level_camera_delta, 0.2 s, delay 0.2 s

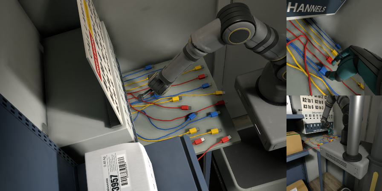R -117 993 648, 1 100 0, -24 0 97, 14, tips 13 20 104, 13 58 105, 6 37 62. Base. Camera 1883, -14 84 53, 99 17 0

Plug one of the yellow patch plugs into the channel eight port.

R500514500500500500501t499500500i500500500m500500500 B500500500
